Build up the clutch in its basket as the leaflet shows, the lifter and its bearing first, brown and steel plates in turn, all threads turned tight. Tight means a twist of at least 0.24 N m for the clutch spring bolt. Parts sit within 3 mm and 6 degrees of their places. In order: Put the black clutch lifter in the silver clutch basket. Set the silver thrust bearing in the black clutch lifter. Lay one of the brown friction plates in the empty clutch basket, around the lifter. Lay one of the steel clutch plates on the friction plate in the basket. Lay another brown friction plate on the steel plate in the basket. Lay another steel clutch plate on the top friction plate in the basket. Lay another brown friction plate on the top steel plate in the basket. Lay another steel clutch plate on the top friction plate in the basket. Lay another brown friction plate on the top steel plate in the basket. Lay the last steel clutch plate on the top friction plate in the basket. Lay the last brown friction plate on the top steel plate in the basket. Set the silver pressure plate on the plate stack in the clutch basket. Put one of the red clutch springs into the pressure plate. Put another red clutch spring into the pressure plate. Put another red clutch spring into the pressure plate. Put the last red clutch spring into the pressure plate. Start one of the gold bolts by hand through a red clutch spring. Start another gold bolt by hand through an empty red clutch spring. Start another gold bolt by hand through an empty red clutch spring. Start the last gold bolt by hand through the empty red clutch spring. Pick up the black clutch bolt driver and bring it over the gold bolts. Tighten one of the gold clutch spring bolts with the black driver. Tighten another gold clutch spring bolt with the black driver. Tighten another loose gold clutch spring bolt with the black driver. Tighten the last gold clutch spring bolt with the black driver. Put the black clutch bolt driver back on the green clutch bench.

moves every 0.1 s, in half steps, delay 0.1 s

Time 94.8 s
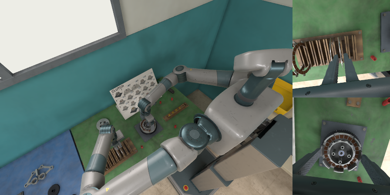C554 R487747368500600500557500417122e552669422 L437739321500600500582500557016e447643241

hold
hold
hold
L503498500500502500484
hold
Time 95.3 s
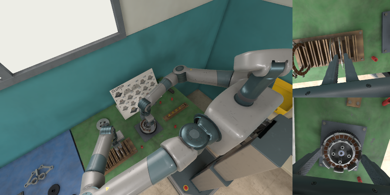C554 R487747368500600500557500417122e552669422 L436741321500600500582500557016e447643242

hold
hold
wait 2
R503458500 L503444500
R503418500 L503392500
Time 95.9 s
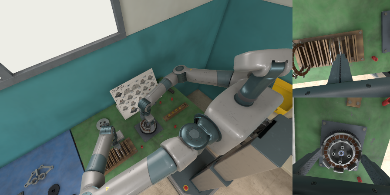C554 R487747368500600500556500417122e552669422 L436741321500600500582500557001e447643242

R503390500 L503348500
R506386500500502500500 L507336499
R506392500500504500500 L515354508504500493500
R504396502 L523380519512500483500
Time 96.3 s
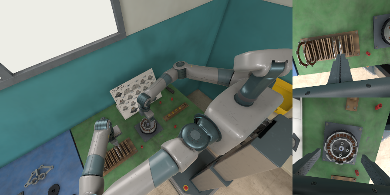C554 R487731368500600500556500417122e551661424 L437719321500600500582500557001e449641238

R504398502500504500500e493440504 L539422535519500468500
R503398500e494436503 L552454550528502457500e501500499
R503398500500502500500 L566482562536502447500
R504402499500502500500 L573500569541502442500
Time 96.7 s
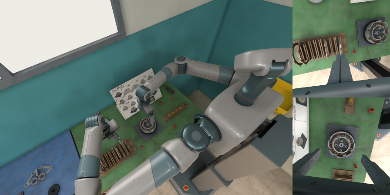C554 R487715368500600500554500416122e550652425 L442707326517598511581480555001e450640236

R506428500 L577508573543502438500
L577512576544500436500
L577512576545500433500
L574512576545500433500
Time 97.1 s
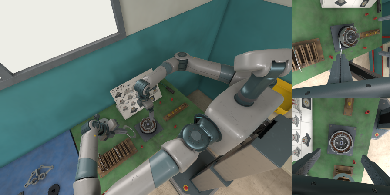C554 R487705368500600500554500416122e550645426 L455708338549582531568442545001e450641237

L573510574546500435500
L571508573546500435500
L569508570544500436500
L566508570544500436500
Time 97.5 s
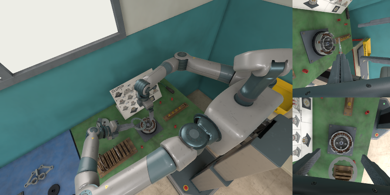C554 R487704368500600500554500416122e550644426 L466710349574549546541413527001e446643243

L564506569544500436500e454550609
L560504564543500438500
L542502548533498456500
hold
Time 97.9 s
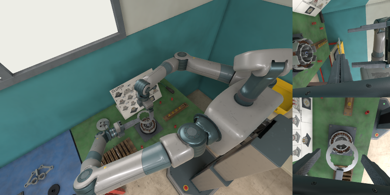C554 R487705368500600500554500416122e550644426 L476711360585509552507400505001e439650259

L511496509507498490500
hold
hold
hold
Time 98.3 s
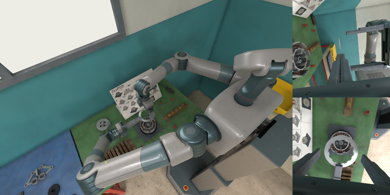C554 R487704368500600500554500416122e550644426 L478711362584500554500400500001e438654265

R501518501499502501500
R501536501500502503500
R503542500
R504534499
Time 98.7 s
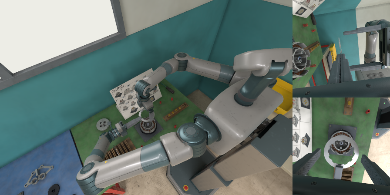C554 R487708368499600500553500415122e550646426 L477711362584500554500400500001e438654265

R503520500
hold
L503498500
hold
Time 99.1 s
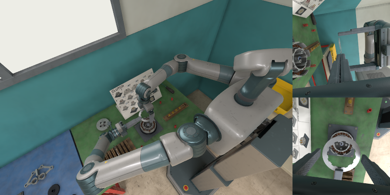C554 R487712368499600500553501415122e550649426 L478711362584500553500400500001e438654265

hold
R504498499500500500460
R504498499500500500460
R504498499500500500460
R503498500500500500490
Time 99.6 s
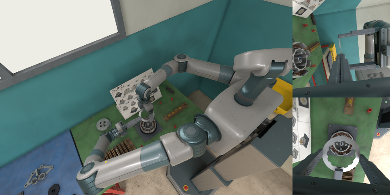C554 R487712368499600500553500415109e550649426 L477711362584500554500400500001e438654265

R503498500500500500490
R503498500500500500490
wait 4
L504496499500500500515
hold
hold
L503498500
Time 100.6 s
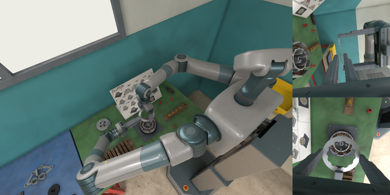C554 R487712368499600500553500415109e550649426 L478711362584500554500400500015e438654265

L488498490
L463498472
L438500454498500504500
L423500441495500510500
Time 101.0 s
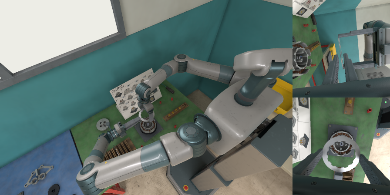C554 R487712368499600500553500415109e550649426 L474711360584500554500400500015e438654264

R503514497500504500500 L416502434485500522500
R504544499500510500500 L415506427475500537500
R504574499500516500500 L415508418466498551500
R503592500500520500500 L412510412460498560500
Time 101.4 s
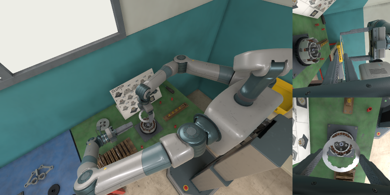C554 R487715368499600500551500414109e550650426 L461712350583515553513401508015e440650258

R504598499500522500500 L409510409457498562500
R503600500501522501500e502554487 L407510409456498564500
R503596500503520500500e501552483 L405510408455498567500
R503590500503518500500 L403508405455498567500
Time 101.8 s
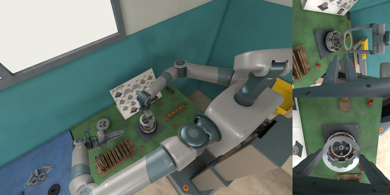C554 R487731368500600500540500408109e551660425 L446714336571553546544415530015e446644244

R503576500500512500500 L401506403454498568500
R504564499500508500500 L400504402455498567500
R503546500 L398502403455498567500
R503530500 L398500401454498565500e519500477
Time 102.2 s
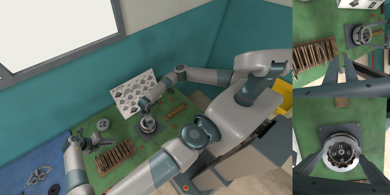C554 R487744368500600501534501406109e552667423 L430715321545584530570446547015e451642235

R501516499 L401502403454498565500e515502483
L405510408456498561500e513504488
L423536424464500550500e506502495
L446574449475500535500e498502504
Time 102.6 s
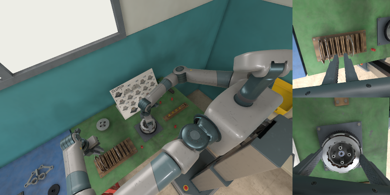C554 R487747368500600501533501406109e552670422 L413716306512599509581485557015e454642231

L471586469487502521500e494504511
R503498500 L489566486
hold
hold
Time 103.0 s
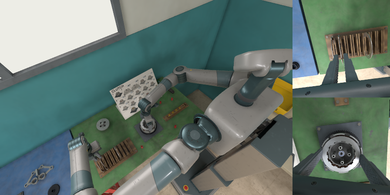C554 R487747368500600501533501406109e552670422 L408728301500600500582499557015e454642231

L506498497499500501500
L504498499
hold
R503498500500500500513 L503500500
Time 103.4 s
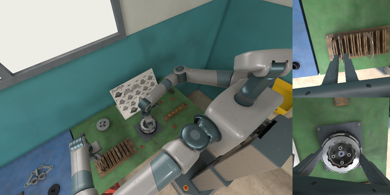C554 R487747368500600501533501406109e552670422 L408729301500600500582500557015e454642231

L503514500
L503530500
L503544500
L501548501
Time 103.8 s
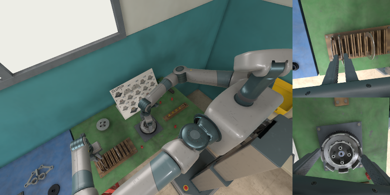C554 R487747368500600501533501406122e552670422 L408732301500600500582500557015e454642232

L503540500
L503526500500498500500
L503512500
hold
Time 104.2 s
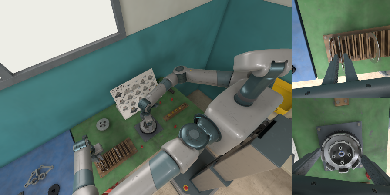C554 R487747368500600501533501406122e552670422 L408738301500600500582500557015e452642233

hold
hold
L501498499500500500484
hold
hold
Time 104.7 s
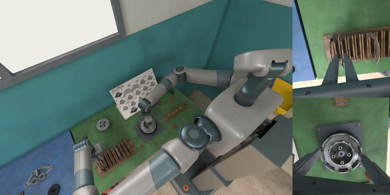C554 R487747368500600501533501406122e552670422 L408739301500600500582500557007e452642234

L504496499
hold
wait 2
R503456500499498501500 L503446500
R503418500499496501500 L503394500
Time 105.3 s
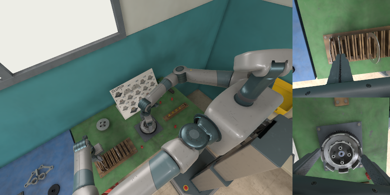C554 R487747368500600501533501406122e552670422 L408739301500600500582500557002e452642234

R503390500500490500500 L503348500
R504388499500486500500 L508336500
R504392499500482500500e489436505 L518348510504500493500
R503396500500482500500e489432505 L532374525510502485500e497500506
